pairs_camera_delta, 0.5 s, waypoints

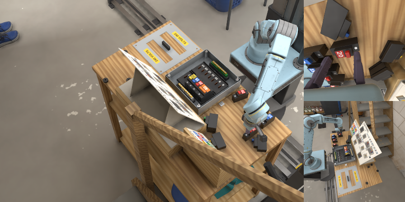R 428 132 1704, 6 54 84, -80 52 -28, 54. Base. Camera 1613, -6 -54 -84

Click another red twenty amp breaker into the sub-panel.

position x=+3 y=+9 z=+23 | base forward=+0 left=+0 turn_left=+0.0
